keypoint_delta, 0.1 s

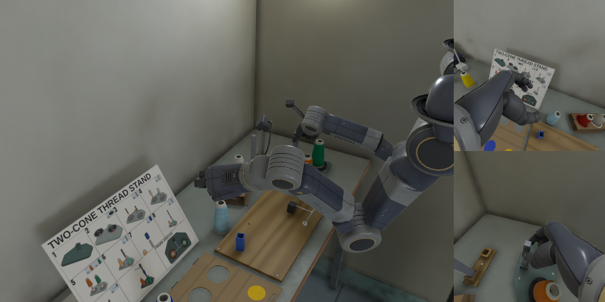R 249 727 1254, -37 87 32, 60 -4 80, 0, tips 17 38 123, 17 60 125, 7 45 62, -10 43 56, -22 42 51. L -23 544 746, -6 71 71, 100 0 8, 57, tips 15 -10 124, 24 -83 126, 6 -83 125, -10 -40 66, -22 -39 59. Base. Camera 865, -1 53 85, 100 2 0

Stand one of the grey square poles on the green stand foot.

R500516502502504491508504498t504537479i507461477m500500500r500500500l500500500 L499500502504500500495500499t500500500i500500500m500500500r500500500l500500500 B500500500
